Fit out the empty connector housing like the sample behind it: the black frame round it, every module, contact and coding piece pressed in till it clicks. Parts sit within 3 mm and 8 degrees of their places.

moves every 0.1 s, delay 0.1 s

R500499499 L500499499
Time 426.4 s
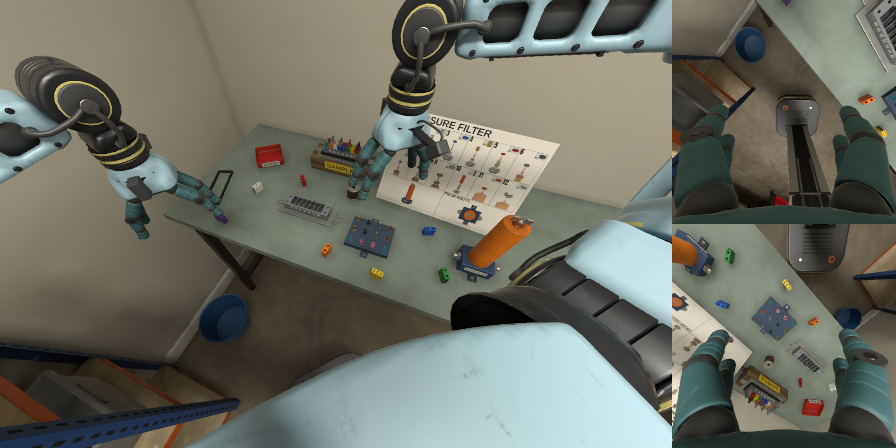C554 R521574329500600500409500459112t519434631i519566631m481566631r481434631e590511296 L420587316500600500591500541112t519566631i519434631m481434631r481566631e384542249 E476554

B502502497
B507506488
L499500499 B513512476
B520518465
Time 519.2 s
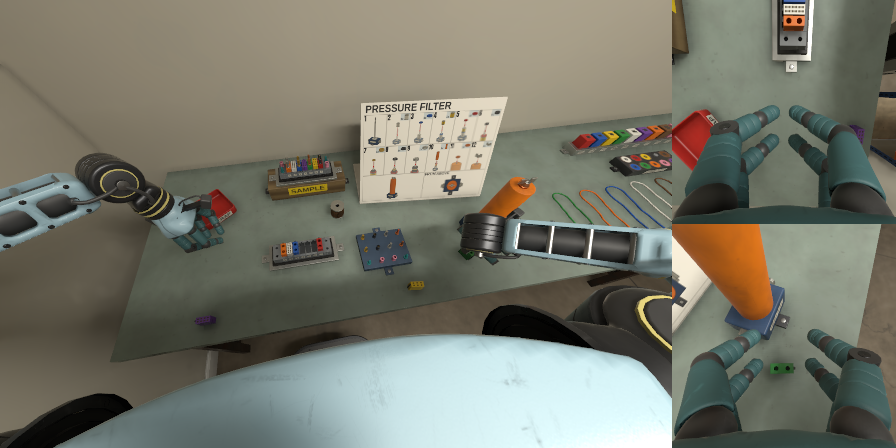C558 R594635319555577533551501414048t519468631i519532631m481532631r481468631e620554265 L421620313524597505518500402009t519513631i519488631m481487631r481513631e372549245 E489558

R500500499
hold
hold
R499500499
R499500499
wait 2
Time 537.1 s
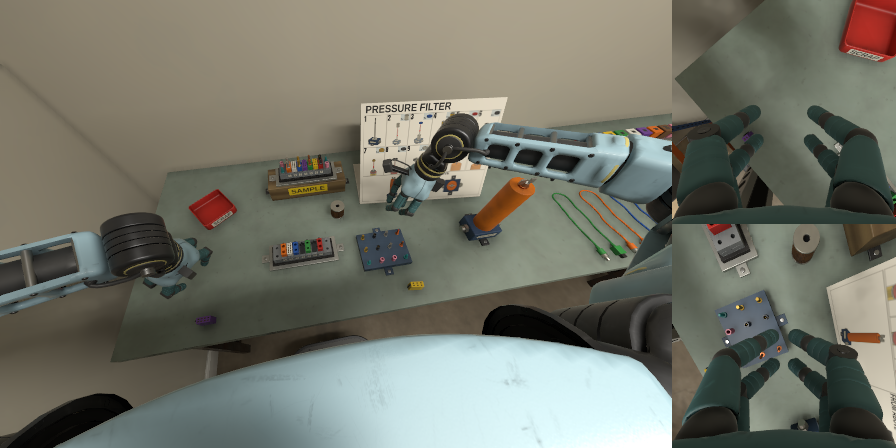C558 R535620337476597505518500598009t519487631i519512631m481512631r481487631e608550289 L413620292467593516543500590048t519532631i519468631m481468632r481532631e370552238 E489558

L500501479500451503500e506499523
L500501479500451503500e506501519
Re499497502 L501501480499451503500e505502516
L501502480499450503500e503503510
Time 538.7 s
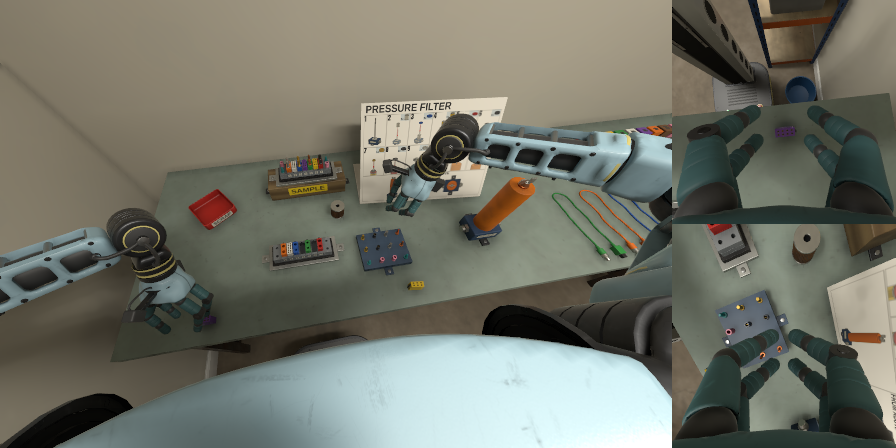C558 R535620337476597505518500598009t519487631i519512631m481512631r481487631e608549289 L416631267506588453401500487048t519532631i519468631m481468632r481532631e370557236 E489558

L501517497
hold
hold
hold
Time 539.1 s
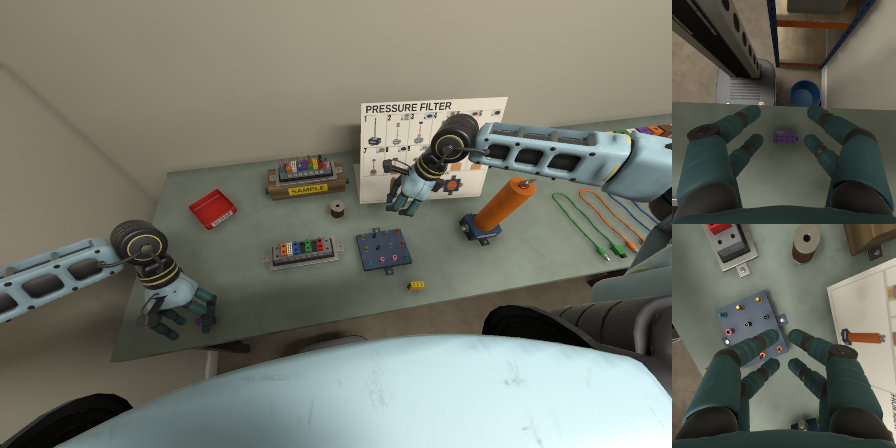C558 R535620337476597505518500598009t519487631i519512631m481512631r481487631e608549289 L417636267510588453402500479048t519532631i519468631m481468632r481532631e370558235 E489558

hold
L499506500501501500500
L498512501501502500500e502500509
L498517501500503500500e502503510
L498519500e502503510
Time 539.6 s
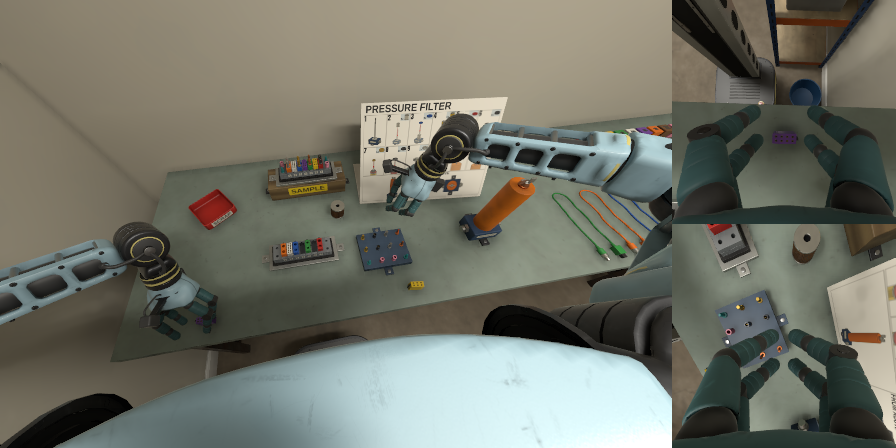C558 R535620337476597505518500598009t519487631i519512631m481512631r481487631e608549289 L416639267509588453402500481048t519532631i519468631m481468632r481532631e370558237 E489558

L499517500
L500514499
L500510499
Lt500495500i500506500m500506500r500495500
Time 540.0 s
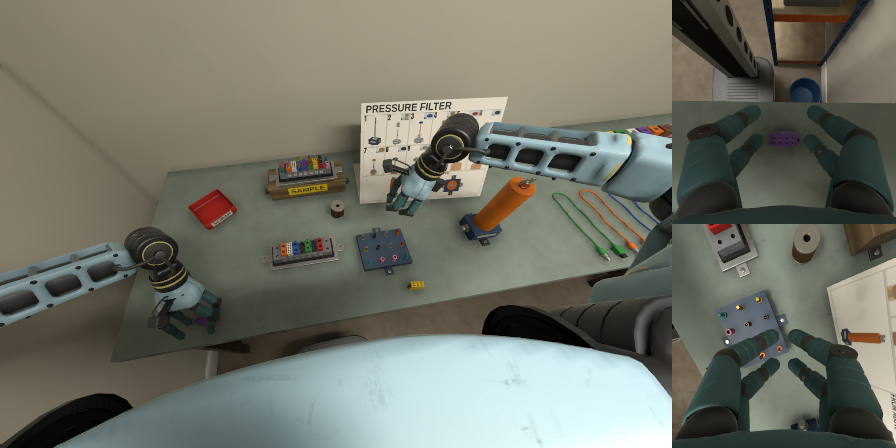C558 R535620337476597505518500598009t519487631i519512631m481512631r481487631e608549289 L416644267509588452402500482048t519532631i519468631m481468632r481532631e371560239 E489558

L500503499i500510500
L500501499t500495500i500505500r500494500
Lt500495500i500505500m500506500r500494500
Lt500495500i500503500r500495500
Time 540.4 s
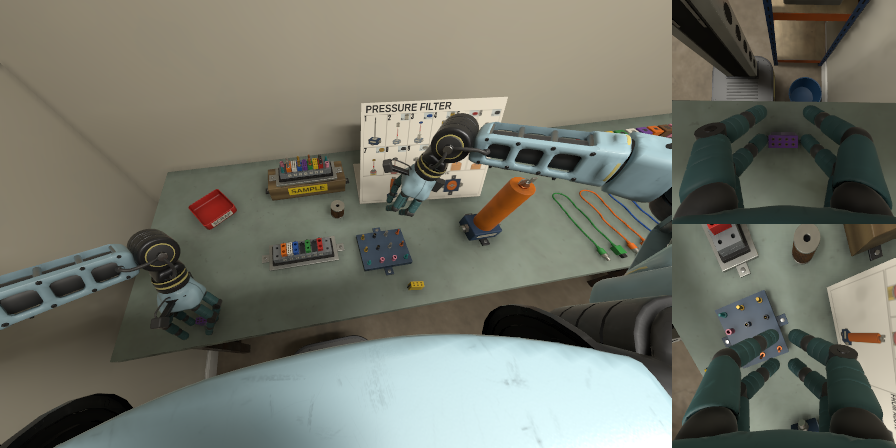C558 R535620337476597505518500598009t519487631i519512631m481512631r481487631e608549289 L416645267509588453402500482035t519526631i519475631m481474632r481526632e371560239 E489558

Lt500491498i500515496m500515496r500486496
Lt500482493i500529488m500530487r500470487
Lt500479490i500533483m500537481r500464482
Lt500505502i500490503m500502500r500498500
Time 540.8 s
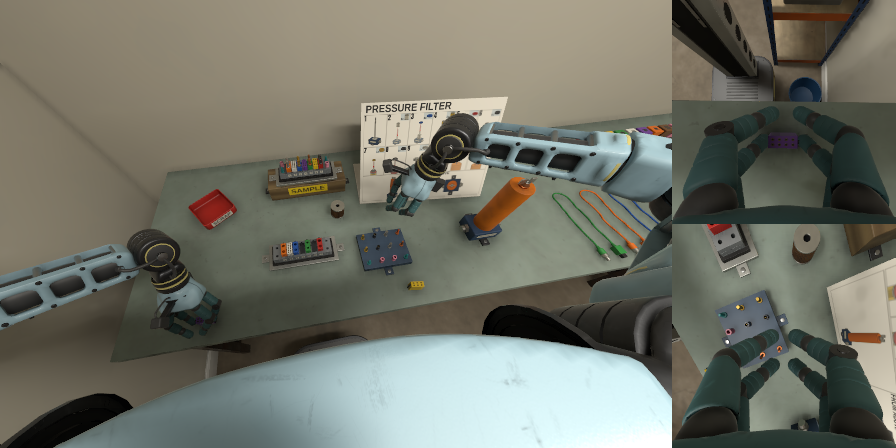C558 R535620337476597505518500598009t519487631i519512631m481512631r481487631e608549289 L416645267509588453402500482000t519510626i519498623m481477631r481523631e371560239 E489558

Li500480508r500498500
L500497499m500502500
L501485499r500496499
L503470501501502500500m500504499r500495499
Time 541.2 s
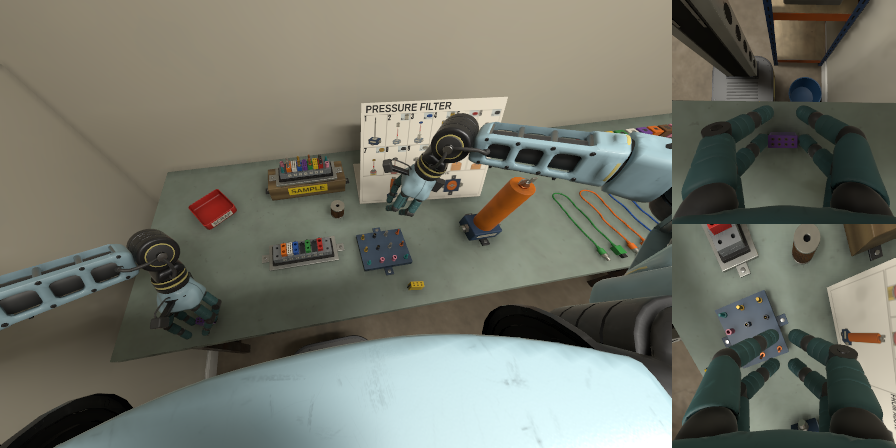C558 R535620337476597505518500598009t519487631i519512631m481512631r481487631e608549289 L416644267509588453402500482024t519521631i519480631m481475632r481525632e371560239 E489558

L512457509500510500500t500501500m500505499
L524451520500520500500r500494499
L536460531500530500500m500506498
L544473539500537500500r500493499
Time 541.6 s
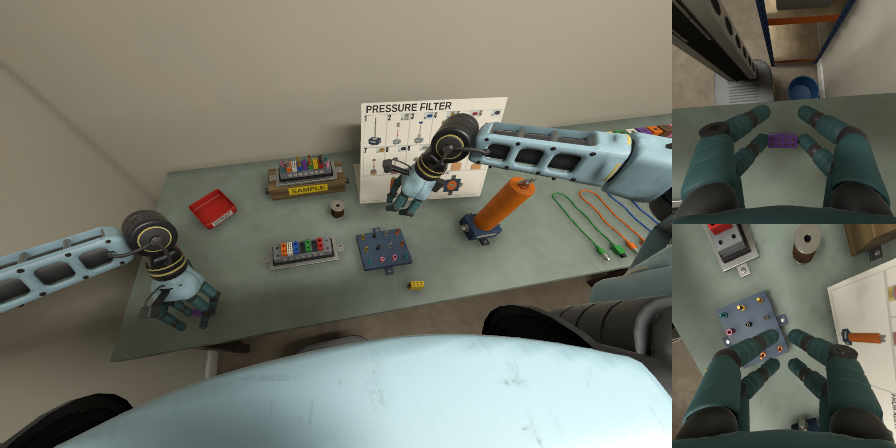C558 R535620337476597505518500598009t519487631i519512631m481512631r481487631e608549290 L422630273501588453400500499028t519522631i519478631m481475632r481525632e373557246 E489558

L549486543500542500500m500507498r500493499
L551493545500543500500m500507498r500492498
L552497545500543500500m500508498e559502572
L553498545500543500500r500491498e564498564
